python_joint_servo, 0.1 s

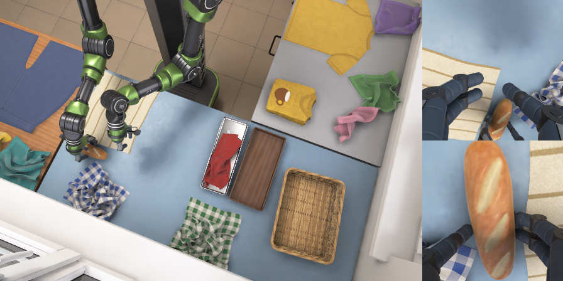R joints -9 16 80 -9 -57 -166, 630 -145 24, 0 0 -100, -100 4 0, 52, tips 0 -34 145, 12 36 147, -12 36 147. L joints -28 9 108 -27 -81 -144, 539 40 142, 9 0 -100, 98 21 8, 25, tips 0 22 145, 12 -20 147, -12 -20 147. Torso joints 627. Base. Camera 667 463 1268, -22 -7 -97, -35 94 1
right.servo_j([-0.162, 0.279, 1.402, -0.151, -0.999, -2.902])
right.gripper.move(0.052)
right.move_thumb(0.000, -0.034, 0.145)
right.move_index(0.012, 0.036, 0.147)
right.move_middle(-0.012, 0.036, 0.147)
left.servo_j([-0.487, 0.157, 1.893, -0.464, -1.408, -2.520])
left.gripper.move(0.025)
left.move_thumb(0.000, 0.022, 0.145)
left.move_index(0.012, -0.020, 0.147)
left.move_middle(-0.012, -0.020, 0.147)
torso.move(0.627)
base.move(0.000, 0.000, 0.000)

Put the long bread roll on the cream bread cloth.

right.servo_j([-0.163, 0.278, 1.413, -0.151, -1.008, -2.903])
right.gripper.move(0.037)
right.move_thumb(0.000, -0.027, 0.144)
right.move_index(0.012, 0.030, 0.146)
right.move_middle(-0.012, 0.031, 0.146)
left.move_index(0.012, -0.021, 0.146)
left.move_middle(-0.012, -0.020, 0.146)
